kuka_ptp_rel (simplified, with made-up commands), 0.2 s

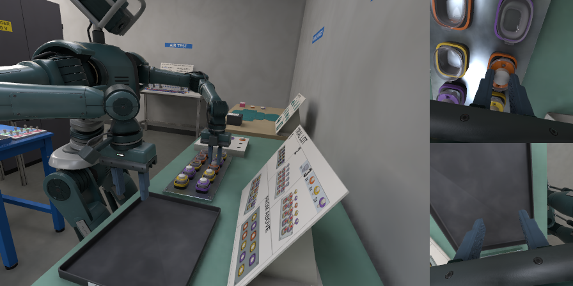R joints 107 103 -110 130 -90 86 -51, 282 -395 130, 2 11 -99, -98 21 0, 50. L joints 87 10 -103 82 -92 76 -30, 462 -11 60, 0 0 -100, 97 -22 0, 22. Torso joints 438. Base. Camera 468 -856 414, -1 95 -31, 100 3 7

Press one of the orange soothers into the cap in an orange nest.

R: PTP_REL {A1 -0.05, A2 -0.19, A3 -0.12, A4 -0.20, A5 -0.01, A6 -0.13, A7 -0.02}
L: PTP_REL {A1 0.14, A2 -0.08, A3 0.18, A4 -0.27, A5 0.24, A6 0.25, A7 -0.25}
L: GRIP(12.1)
